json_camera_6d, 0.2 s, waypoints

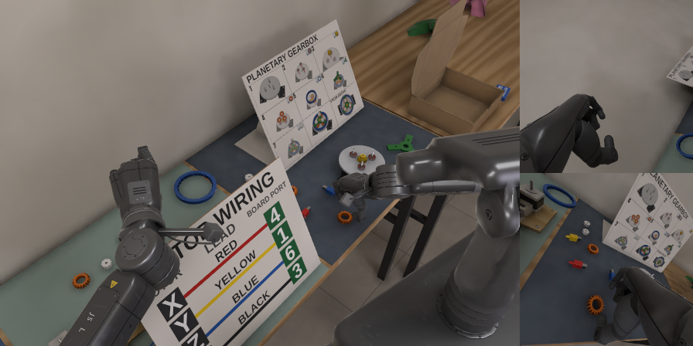R 224 92 1189, 0 69 72, -45 -64 62, 32, tips 16 14 108, 16 79 109, 6 43 74, -10 40 66, -22 39 59. L -209 12 842, -27 -3 96, 12 99 6, 19, tips 16 -23 106, 17 -71 108, 6 -43 74, -10 -40 66, -21 -39 60. Base. Camera 958, 0 -70 -72
{"right": {"position": [0.224, 0.092, 1.189], "rotation": [-0.892, 0.327, -0.311, -0.451, -0.641, 0.621], "gripper": 0.032, "thumb": [0.016, 0.014, 0.108], "index": [0.016, 0.079, 0.109], "middle": [0.006, 0.043, 0.074], "ring": [-0.010, 0.040, 0.066], "little": [-0.022, 0.039, 0.059]}, "left": {"position": [-0.209, 0.012, 0.842], "rotation": [0.955, -0.130, 0.265, 0.117, 0.991, 0.065], "gripper": 0.019, "thumb": [0.016, -0.023, 0.106], "index": [0.017, -0.071, 0.108], "middle": [0.006, -0.043, 0.074], "ring": [-0.010, -0.040, 0.066], "little": [-0.021, -0.039, 0.060]}, "base": [0.000, 0.000, 0.000]}

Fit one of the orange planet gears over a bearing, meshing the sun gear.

{"right": {"position": [0.224, 0.109, 1.207], "rotation": [-0.892, 0.327, -0.311, -0.451, -0.641, 0.621], "gripper": 0.032, "thumb": [0.015, 0.015, 0.108], "index": [0.015, 0.080, 0.109], "middle": [0.006, 0.044, 0.074], "ring": [-0.010, 0.040, 0.065], "little": [-0.021, 0.039, 0.059]}, "left": {"position": [-0.209, 0.012, 0.843], "rotation": [0.955, -0.131, 0.265, 0.117, 0.991, 0.065], "gripper": 0.019, "thumb": [0.017, -0.022, 0.107], "index": [0.017, -0.071, 0.108], "middle": [0.006, -0.043, 0.075], "ring": [-0.010, -0.040, 0.066], "little": [-0.021, -0.039, 0.060]}, "base": [0.000, 0.000, -0.001]}
